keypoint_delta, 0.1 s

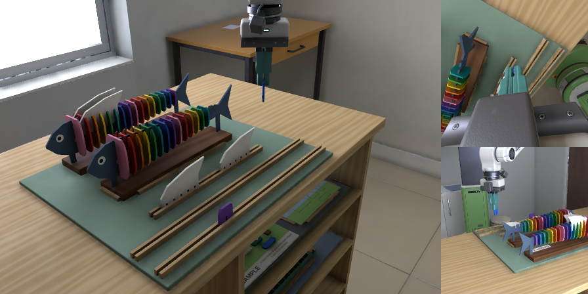R 86 295 850, 1 100 0, 100 -1 -6, 3. Camera 1259, -1 48 88, 100 2 0

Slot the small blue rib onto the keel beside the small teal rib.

R470502505504500496494501503
